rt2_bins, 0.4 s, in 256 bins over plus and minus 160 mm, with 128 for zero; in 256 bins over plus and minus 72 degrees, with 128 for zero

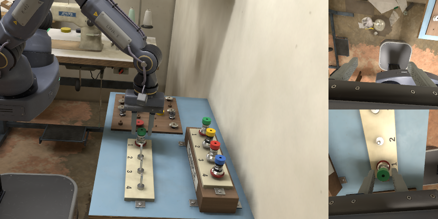R 496 -383 917, 0 0 -100, -100 6 0, 36. L 355 206 1124, 0 0 -100, 0 -100 0, 110. Base. Camera 430 -1270 1451, 13 88 -46, 99 -9 11

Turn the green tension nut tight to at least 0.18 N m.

0 128 128 128 128 128 208 171 128 128 128 128 128 128 0 128 128 128
